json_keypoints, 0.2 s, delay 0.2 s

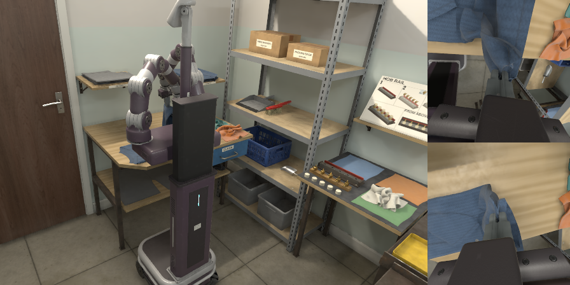R 464 -218 1062, 15 -19 -97, -2 -98 19, 4. L 267 -221 1062, 0 -32 -95, -1 -95 32, 4. Base. Camera -1248 815 1744, 69 -59 -43, -63 -78 6
{"right": {"points": [446.1, -195.0, 1178.1, 464.0, -206.4, 1059.4, 463.5, -229.5, 1063.9]}, "left": {"points": [267.6, -182.7, 1175.4, 266.9, -232.2, 1065.5, 267.1, -209.8, 1057.9]}, "base": [0.0, 0.0, 0.000]}

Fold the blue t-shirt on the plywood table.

{"right": {"points": [455.1, -124.7, 1146.1, 465.0, -134.5, 1026.5, 464.9, -154.2, 1029.7]}, "left": {"points": [268.9, -116.0, 1143.4, 268.5, -160.6, 1031.3, 268.7, -135.8, 1024.3]}, "base": [0.0, 0.3, 0.000]}
